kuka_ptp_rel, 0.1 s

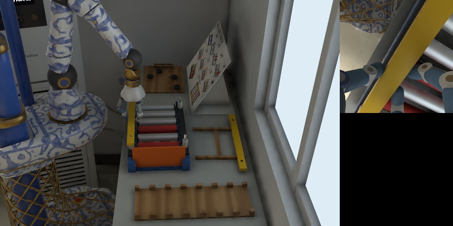R joints 11 3 -32 139 2 41 -18, 263 -187 109, -2 2 -100, 89 -46 -3, 31, tips 0 -26 146, 19 12 145, -18 12 145. Torso joints 493. Base. Camera -302 -1437 1071, 41 71 -57, 87 -50 0

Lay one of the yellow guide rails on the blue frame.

PTP_REL {A1 0.14, A2 0.57, A3 0.03, A4 0.22, A5 0.52, A6 -0.68, A7 -0.53}
GRIP(14.3)
